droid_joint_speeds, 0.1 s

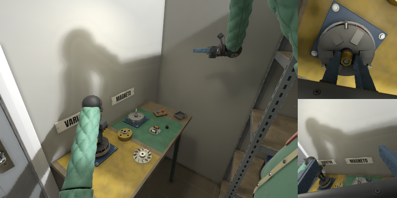R joints 145 -9 131 129 116 105 -133, 663 -412 517, 80 59 -7, 58 -80 -14, 110. L joints 43 26 -34 96 46 -116 156, 818 205 91, 0 0 -100, -88 -48 0, 25. Torso joints 743. Base. Camera 231 433 624, 62 -64 -44, -70 -71 4

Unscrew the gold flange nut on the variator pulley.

[0.02, -0.01, 0.00, 0.00, 0.00, -0.01, 0.02, 0.00, 0.20, 0.26, -0.38, 0.01, 0.41, 0.23, -0.42, 0.72, -0.008, 0.000, 0.000, 0.00]
